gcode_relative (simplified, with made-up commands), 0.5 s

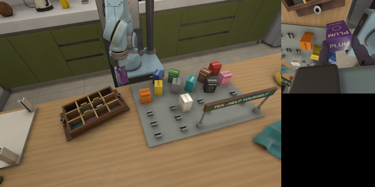R 365 -69 143, 1 0 -100, -95 -31 0, 46. Base. Camera 899 -95 555, -68 13 -72, 24 97 -6

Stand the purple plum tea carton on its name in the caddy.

G91 G1 X2.1 Y-33.6 Z-0.2 A0.1 B0.0 C-27.5 S42.7
